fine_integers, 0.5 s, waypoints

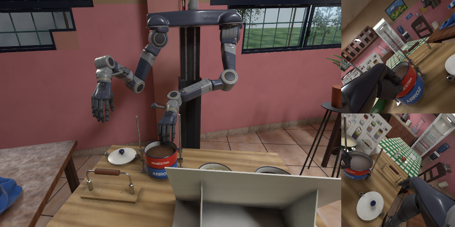R 451 -447 231, 0 1 -100, 100 -1 0, 96, tips 15 -12 123, 21 106 124, 4 106 125, -13 107 122, -28 104 102. L 510 -212 104, 42 -10 -90, -85 30 -43, 0, tips 16 -42 124, 22 -53 126, 4 -52 125, -13 -58 120, -28 -49 109. Base. Camera 1220 -198 529, -92 3 -38, 5 100 -4
45073,-44719,23069,-22308,-22055,-43,9600,1493,-1206,12306,2111,10566,12424,395,10633,12532,-1254,10669,12162,-2815,10436,10223,50995,-21219,10390,-16380,22779,-4855,0,1588,-4182,12365,2151,-5274,12604,383,-5236,12456,-1254,-5825,12046,-2758,-4901,10937,0,0,0

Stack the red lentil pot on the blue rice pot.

45091,-44732,23066,-22318,-22066,-36,9600,1492,-1200,12307,2112,10562,12425,393,10631,12533,-1256,10666,12164,-2816,10434,10224,50951,-21089,11331,-16380,22785,-4837,288,1573,-3753,12355,2144,-5694,12616,410,-5653,12471,-1267,-6225,12068,-2756,-5313,10936,0,2,2
